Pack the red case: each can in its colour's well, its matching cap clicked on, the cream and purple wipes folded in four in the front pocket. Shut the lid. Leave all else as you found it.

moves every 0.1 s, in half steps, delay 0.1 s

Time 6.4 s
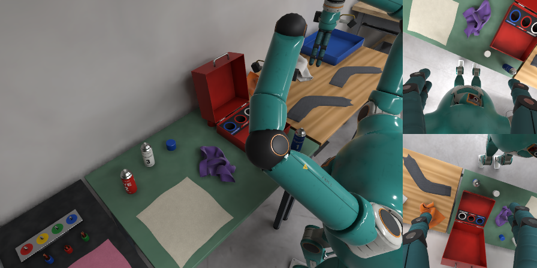C545 R601625471500600500455500411126t500425646i512574647m488574647e668597466 L551635409499600500544500590126t500575645i512426647m488426647e531611346

B511527485
B511530483
B512532482
B513533482
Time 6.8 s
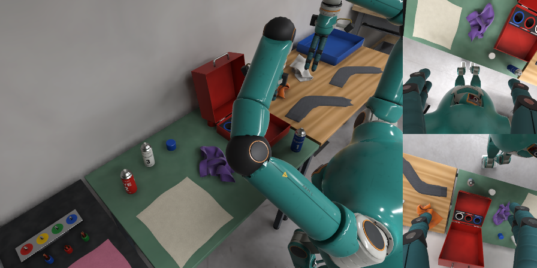C545 R595625462500600500450500413126t500425646i512574647m488574647e662597452 L542635403499600500549500587126t500575645i512426647m488426647e518611341

B514535482
B514536481
B515537480
B515537479
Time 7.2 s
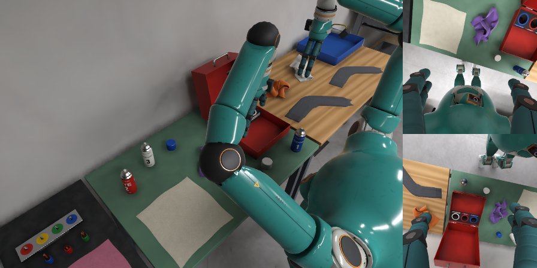C545 R589625454500600500446500416126t500425646i512574647m488574647e656597443 L532635398499600500554500584126t500575645i512426647m488426647e507611338

B515538479
B515538479
B515538479
B515538479
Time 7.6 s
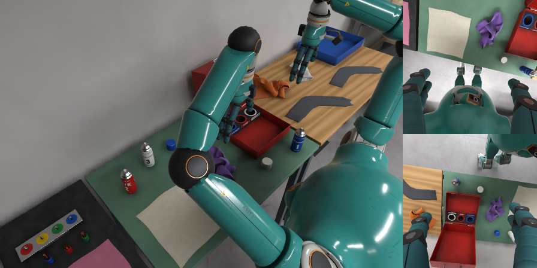C545 R581625445500600500440500420126t500425646i512574647m488574647e647597429 L521635393499600500559500581126t500575645i512426647m488426647e492611334

B515537480
B514536481
B514535481
B513534481
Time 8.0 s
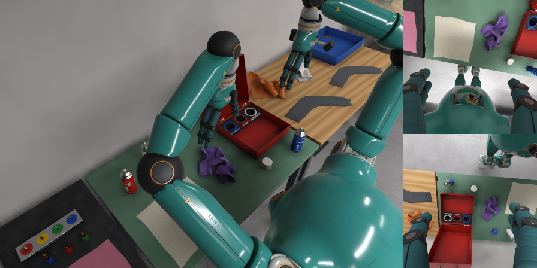C545 R572625436500600500436500423126t500425646i512574647m488574647e638597416 L509635388499600500564500577126t500575645i512426647m488426647e477611331

B512532482
B512530484
B511527485
B510525486
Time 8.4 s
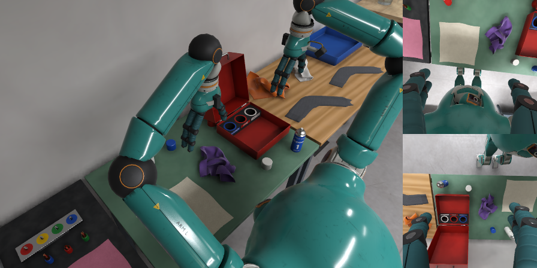C545 R565625429500600500432500427126t500425646i512574647m488574647e629597406 L500635384499600500568500573126t500575645i512426647m488426647e464611330

B509523488
B508520489
B506517491
R502500501 B505514492
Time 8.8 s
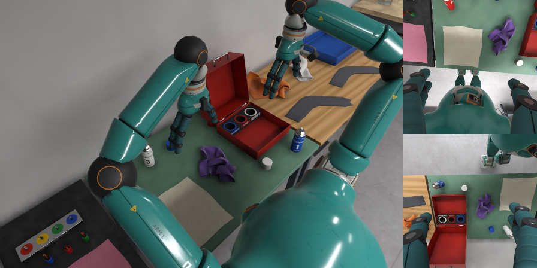C545 R559625425500600500429500430126t500425646i512574647m488574647e622597399 L492635383500600500571500571126t500575645i512426647m488426647e454611329

B504511494
B503508496
B502505497
hold
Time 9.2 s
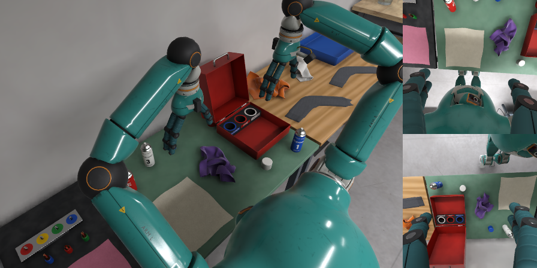C545 R557625423500600500428500431126t500425646i512574647m488574647e619597395 L489635382500600500572500570126t500575645i512426647m488426647e449611329

hold
hold
hold
R503500502500502500500
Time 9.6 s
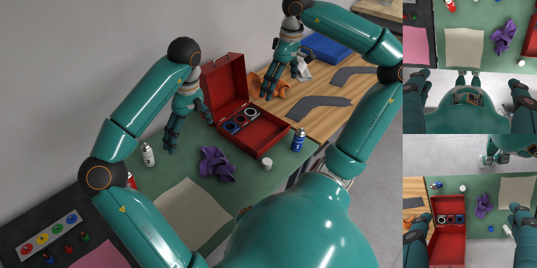C545 R557625423500600500428500431126t500425646i512574647m488574647e618597395 L490635382499600500572500569126t500575645i512426647m488426647e449611329

R507502507501504503500
R515506514501506506500
R522508518501508506500
R525510520501510506500
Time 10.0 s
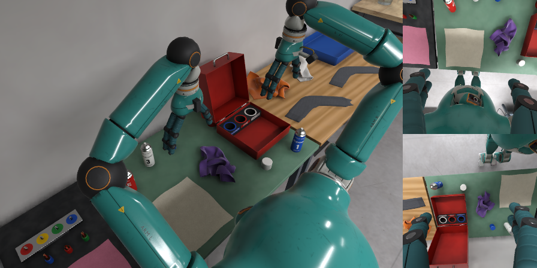C545 R560626425497600501425498434126t500425646i512574647m488574647e621599396 L489635382499600500572500569126t500575645i512426647m488426647e449611329

R528512524502514508500e530518504
R530518528501514510500e535524505
R531522530499514509500
R530528532499514509500
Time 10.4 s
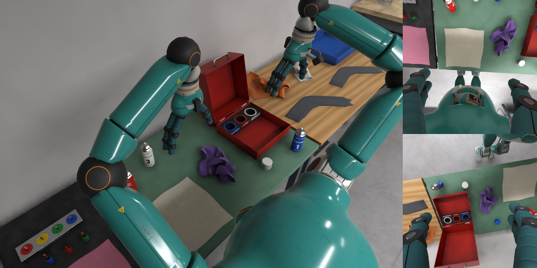C545 R565629431491600502419494441126t500425646i512574647m488574647e628604397 L489635382500600500572500569126t500575645i512426647m488426647e449611329

R526534535499514509500
R521540534498514511500e534546525
R513544532498514511500e530550532
R505548531496510510500e523550535
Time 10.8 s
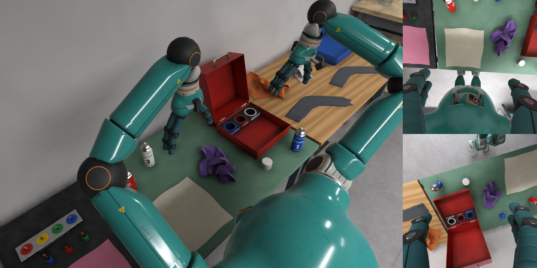C545 R570637438483599502414486450126t500425646i512574647m488574647e635613402 L489635382500600500572500569126t500575645i512426647m488426647e449612329

R494552529498508508500e515550540
R482554526499506506500e507550542
R470554522497502505500e498548546
R462552516498500503500e490544548
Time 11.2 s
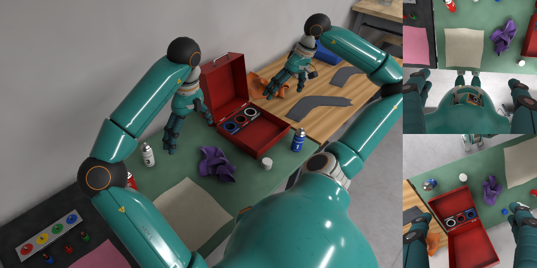C545 R567649444477597501413480455126t500425646i512574647m488574647e639624411 L489635382499600500572500569126t500575645i512426647m488426647e449611329

R452548510501498503500e482538548
R444544503503496502500e476534546
R438538497506494501500e470528545
R436532494507492500500e464520544
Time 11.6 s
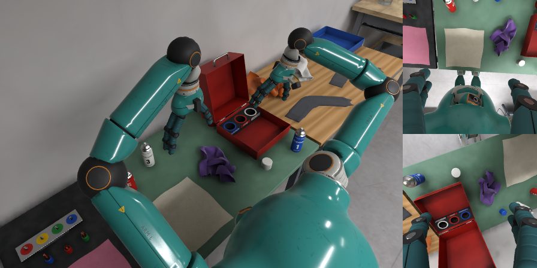C545 R556659446476597501414479453126t500425646i512574647m488574647e635633421 L489635382499600500572500569126t500575645i512426647m488426647e449612329

R435526488507490500500e458510538
R437524485510490499500e459502533
R437518480513490498500e456498529
R441514478513490498500e457492525
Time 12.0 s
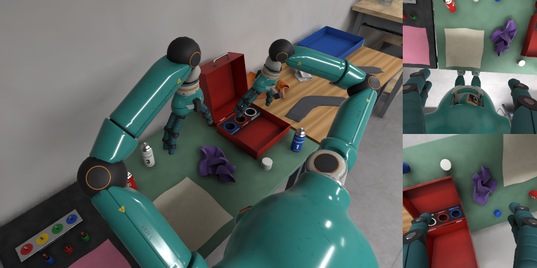C545 R541664443476597507418484446126t500425646i512574647m488574647e626635430 L489635382499600500572500569126t500575645i512426647m488426647e449611329

R446508476513490498500e458486519
R453506478514490499500e461482514
R460506478514492499500e465484511
R465502481513492498500e467482508
